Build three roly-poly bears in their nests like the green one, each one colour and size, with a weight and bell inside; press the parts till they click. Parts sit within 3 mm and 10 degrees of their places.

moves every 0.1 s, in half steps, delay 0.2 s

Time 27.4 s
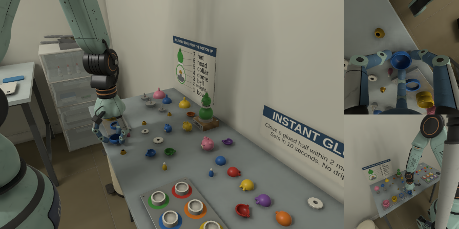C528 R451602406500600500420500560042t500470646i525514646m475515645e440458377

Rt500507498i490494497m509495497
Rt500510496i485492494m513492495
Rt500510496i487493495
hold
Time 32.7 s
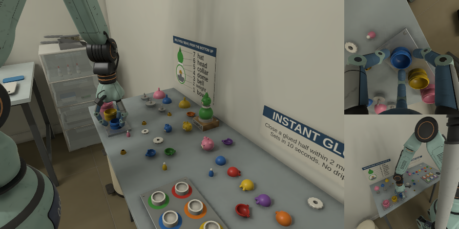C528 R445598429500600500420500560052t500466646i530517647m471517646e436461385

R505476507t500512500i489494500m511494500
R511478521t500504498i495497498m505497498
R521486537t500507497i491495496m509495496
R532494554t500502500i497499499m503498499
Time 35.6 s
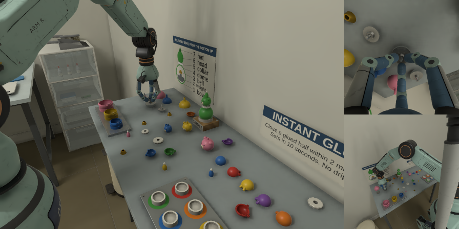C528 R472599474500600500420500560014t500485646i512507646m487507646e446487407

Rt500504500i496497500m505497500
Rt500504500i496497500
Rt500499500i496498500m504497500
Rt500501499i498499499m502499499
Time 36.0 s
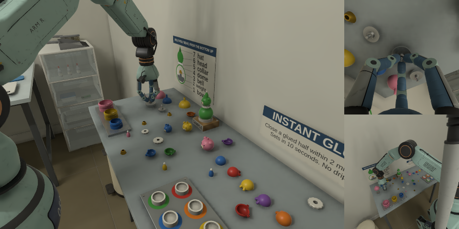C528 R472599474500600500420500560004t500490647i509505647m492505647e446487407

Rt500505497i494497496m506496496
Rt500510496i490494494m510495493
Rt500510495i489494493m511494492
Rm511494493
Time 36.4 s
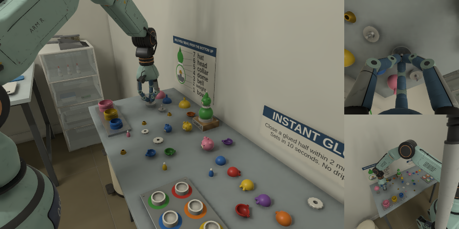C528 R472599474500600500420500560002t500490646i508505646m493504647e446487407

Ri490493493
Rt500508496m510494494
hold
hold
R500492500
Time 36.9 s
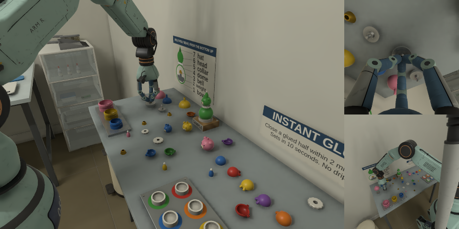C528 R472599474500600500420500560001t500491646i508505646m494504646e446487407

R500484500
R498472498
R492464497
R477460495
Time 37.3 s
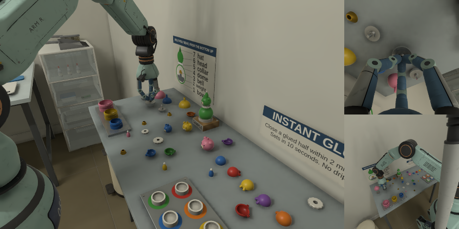C528 R471595474500600500420500560001t500491646i508505646m494504646e446485406

R459460494
R436466487
R421474485
R413482482
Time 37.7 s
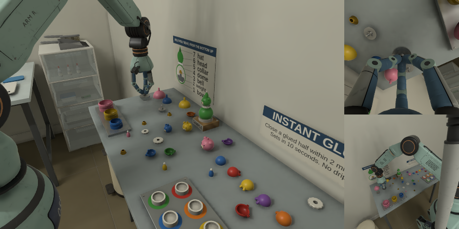C528 R463587472500600500420500560001t500491646i508505646m494504646e441478403

R409488482
R407492483
R408496480i491492494
R417500483
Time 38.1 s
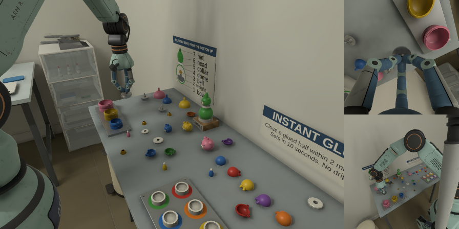C528 R440585468500600500420500560001t500491646i508505646m494504646e432470399

R431502485
R452504490
R469504494
R485502496
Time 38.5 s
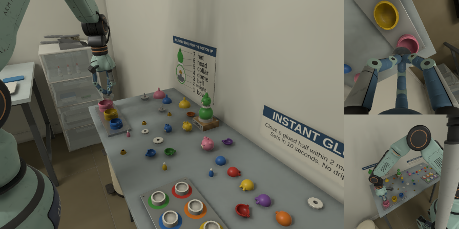C528 R428585465500600500420500560001t500491646i508504646m494504646e426467398

hold
hold
hold
R500514500
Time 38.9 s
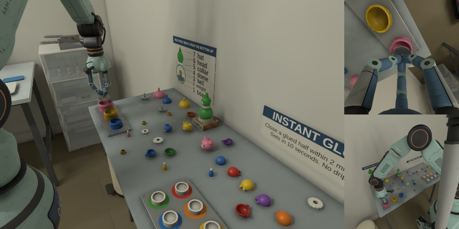C528 R426586465500600500420500560001t500491646i508504646m494504646e425467398

R500530500
R500532500
R500524500
R500518500
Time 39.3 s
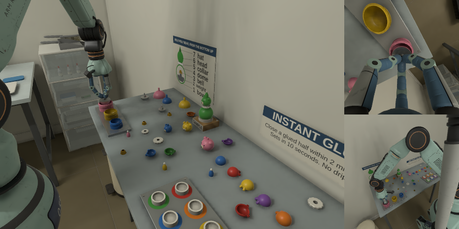C528 R426591465500600500420500560001t500491646i508504646m494504646e426469400

R500514500
R500510500t500509495m509493494
R500508500
hold
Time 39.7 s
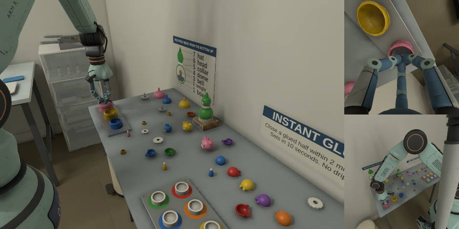C528 R426594465500600500420500560001t500491646i508504646m494504646e426471402

R500502500
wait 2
Rt500506497i492494495m507496496
R500500500t500502499i497498499m502499499
Rt500499500i501501500m499500500
R500498500t500497500i503502500m497501500
Rt500495500i504502500m496502500
R500496500t500494500i505503500m494504500
R500492500t500496500
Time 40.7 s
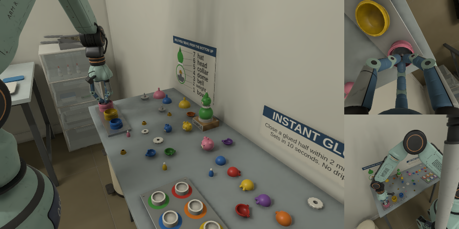C528 R426594465500600500420500560007t500487646i511506646m491505646e426471402

R500486500t500495500i505503500m494504500
R500480500
R504478501
R514480510
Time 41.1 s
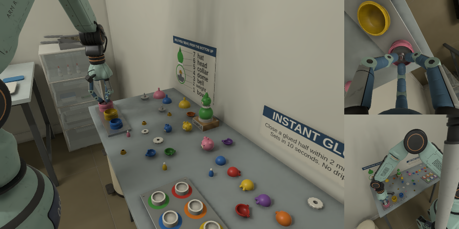C528 R426592465500600500420500560019t500482646i515509646m485508646e426470401

R527486520
R545494534
R561500546
R572506553
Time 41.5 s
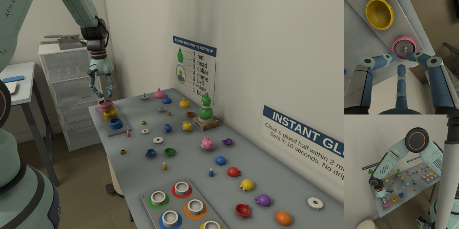C528 R430588468500600500420500560023t500480646i517510646m483509646e428471401

R579510558
R579516560
R574520556
R570522551
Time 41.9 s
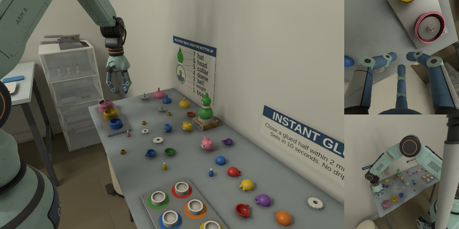C528 R448590482499600500420500560023t500480646i517510646m483509646e435482409

R561520544
R543516532
R525510521
R511504509
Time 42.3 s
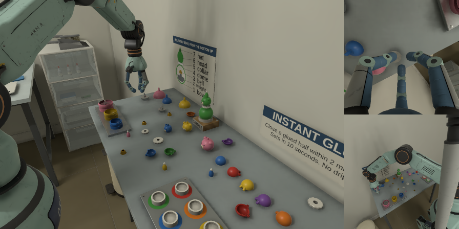C528 R461594491499600500420500560023t500480646i517510646m483509646e440495416

hold
hold
hold
R500504500
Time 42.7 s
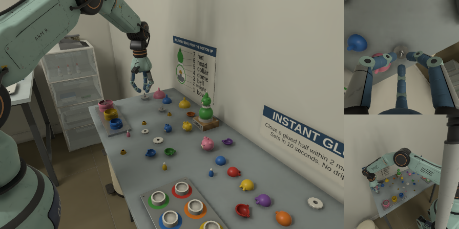C528 R463595492500600500420500560023t500480646i517510646m483509646e441497416

R500508498t500504500i497498500m503499500
R502514498t500503499i496498498m504498498
R500516500t500503500i497499500m503499500
R500516500t500502499i497498499m503498499
R500512500t500500501i500500501m500500501
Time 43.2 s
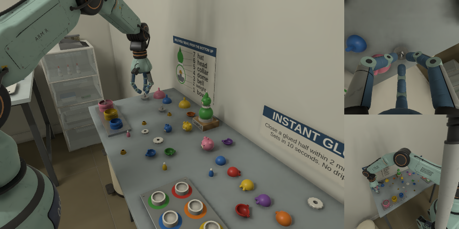C528 R463598492500600500420500560016t500484646i514508645m486508645e441498417

Rt500502499i497498499m502498499
Rt500498501i501501501m498501501
Rt500502499i497498499m503498499
Rt500503501i498499501m502499501
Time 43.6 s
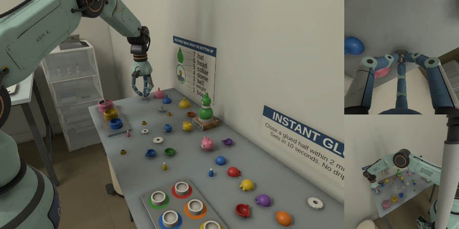C528 R463599492500600500420500560014t500484646i513507646m487507646e441499417

Ri497498501
Rt500503501i497498501m503499501
Rt500505500i496498500m504498500
Rt500505500i495497500m504498500
Rt500501500i495497500m504497500
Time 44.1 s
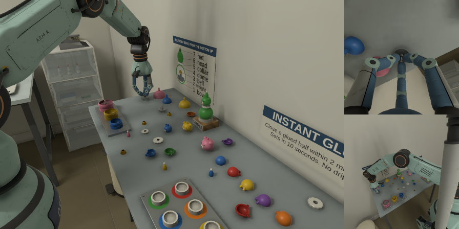C528 R463599492500600500420500560006t500489647i509505647m490506647e441498417

Rt500502499i498498499m501499499
Rt500505497i494496495m506497496
Rt500510495i490494493m510495493
Rt500511494i488493492m512494492
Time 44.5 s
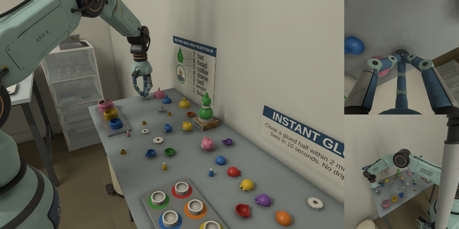C528 R463599492500600500420500560003t500490647i507504648m491505647e441498417

Rt500510495m511493494
Rm510493494
hold
hold
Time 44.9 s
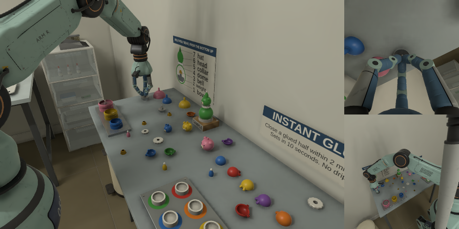C528 R463599492500600500420500560001t500491646i507504646m493505646e441499417

R500492500
R500484498
R497472496
R495464493
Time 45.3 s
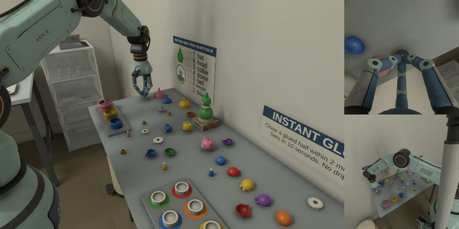C528 R463598492500600500420500560001t500491646i507504646m493505646e441498417

R487460476
R476460459
R463468436
R453478420
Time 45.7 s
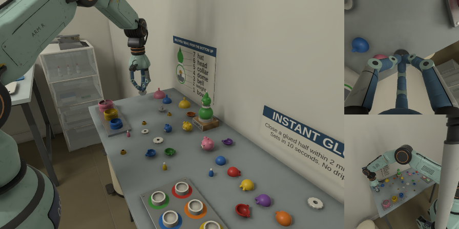C528 R460589487500600500420500560001t500491646i507504646m493505646e439488412

R447486410
R447492408
R447496406498500500500
R447498408
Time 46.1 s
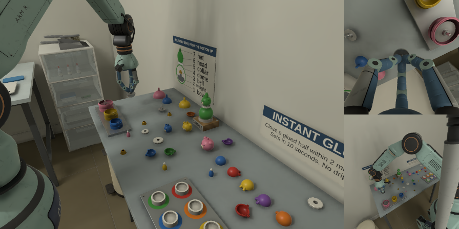C528 R447586466500600501420500560001t500491646i507504646m493505646e435472399

R450498418
R458500429i489493493m510492493
R471502451
R484500470
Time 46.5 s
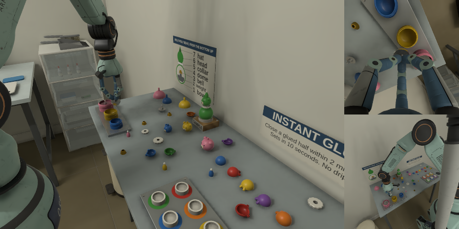C528 R438586450500600501420500560001t500491646i507504646m493505646e430462389

R492500485
hold
hold
hold
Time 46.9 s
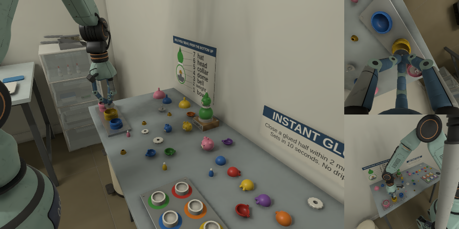C528 R436586446500600500420500560001t500491646i507504646m493504646e430460386

R502514500
R502528500
R500530500
R500526500
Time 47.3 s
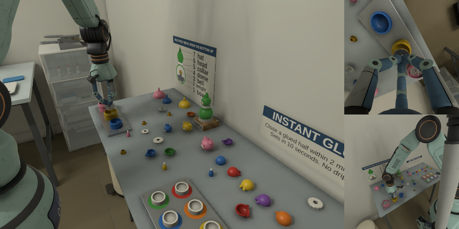C528 R436590446500600500420500560001t500491646i507504646m493504646e430462388

R500520500
R500514500
R500510500
R500508500
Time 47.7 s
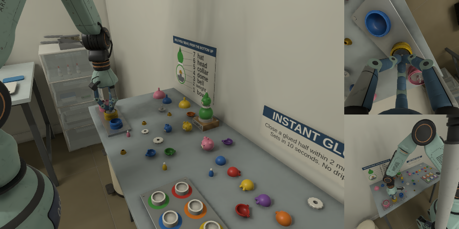C528 R436594446500600500420500560001t500491646i507504646m493504646e431464391

hold
R500502500
hold
hold
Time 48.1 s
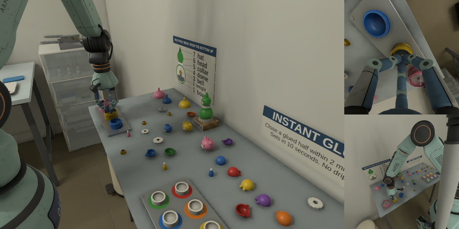C528 R436595446500600500420500560001t500491646i507504646m493504646e431464392

Rt500507497i492495495m507494496
Rt500502499i497498499m502498499
Rt500499500i501501500m499501500
R500500500t500497500i503502500m497502500
Rt500495500i504502500m496502500
Rt500493500i507504500m494503500
Rt500496500i505503500m496502500
hold
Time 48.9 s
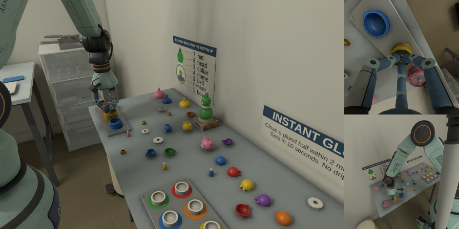C528 R436595446500600500420500560014t500484647i512507647m487507646e431464392

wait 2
R500498500
hold
R500496500
R500492500
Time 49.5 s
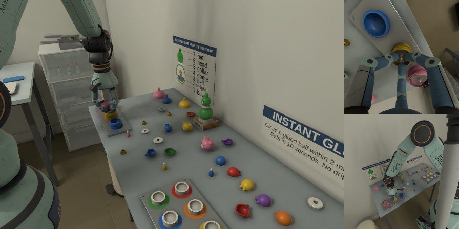C528 R436595446500600500420500560017t500483647i514508647m486508646e431464392

R500486500t500497500i503501500m497502500
R500482500
R504478501i502501500
R519480505
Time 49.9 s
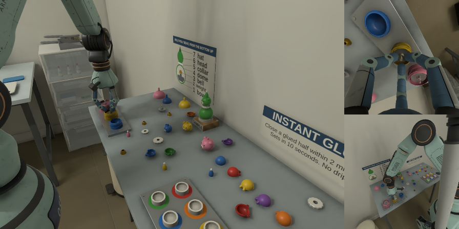C528 R436592446500600500420500560021t500481647i516509647m484509646e431463390

R536484511
R559492520
R580500525
R595506529
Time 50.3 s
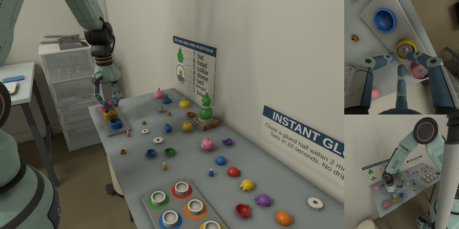C528 R442589448500600500420500560023t500480647i517509647m483510646e433463389

R601508532
R606514534
R603518532
R593520528
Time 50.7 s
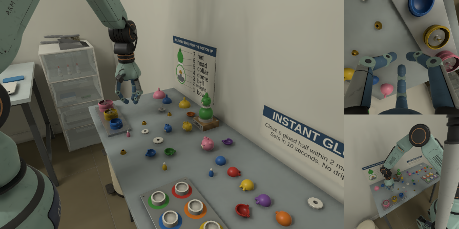C528 R463590454500600500420500560023t500480647i517509647m483510646e443471394

R578518524
R557516518
R534512511
R515506506
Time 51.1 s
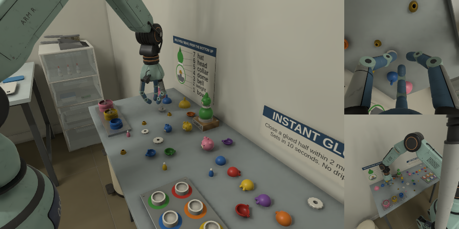C528 R483595461500600500420500560023t500480647i517509647m483510646e451480399

hold
hold
hold
hold
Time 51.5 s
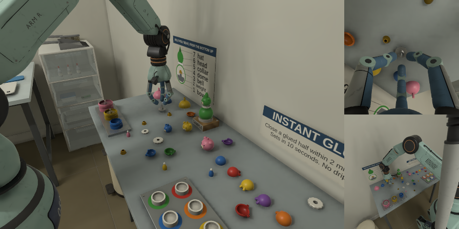C528 R485595461500600500420500560023t500480647i517509647m483510646e452482399

R500504500
R500508498t500504500i497499500m503498500
R502512498t500504498i495498498m504498498
R502516500t500503500i498499500m503499500
